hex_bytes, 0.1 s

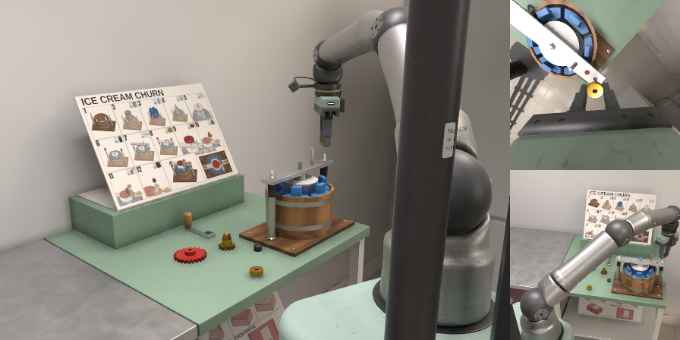R 186 288 1306, 0 100 0, -6 0 100, 29. Base. Camera 512, 0 27 96, 100 1 0

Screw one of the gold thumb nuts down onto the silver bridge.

80580082F800800800DD7800800800
